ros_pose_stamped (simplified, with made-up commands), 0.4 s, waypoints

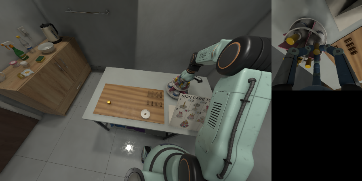R 557 -101 953, 0 -2 -100, -38 93 -2, 16, tips 0 -16 146, 14 8 146, -13 8 146. Base. Camera 39 220 1559, 55 8 -83, 14 -99 0
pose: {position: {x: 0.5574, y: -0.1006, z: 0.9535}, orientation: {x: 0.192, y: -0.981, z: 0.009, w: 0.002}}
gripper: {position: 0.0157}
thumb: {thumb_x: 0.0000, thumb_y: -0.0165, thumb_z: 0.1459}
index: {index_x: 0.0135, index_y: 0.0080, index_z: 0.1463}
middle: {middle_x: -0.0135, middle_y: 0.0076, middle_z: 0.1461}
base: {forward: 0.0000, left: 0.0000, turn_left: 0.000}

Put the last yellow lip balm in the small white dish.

pose: {position: {x: 0.5574, y: -0.1006, z: 0.9485}, orientation: {x: 0.192, y: -0.981, z: 0.009, w: 0.001}}
gripper: {position: 0.0013}
thumb: {thumb_x: 0.0000, thumb_y: -0.0110, thumb_z: 0.1440}
index: {index_x: 0.0063, index_y: 0.0032, index_z: 0.1424}
middle: {middle_x: -0.0074, middle_y: 0.0036, middle_z: 0.1430}
base: {forward: -0.0003, left: -0.0003, turn_left: 0.000}
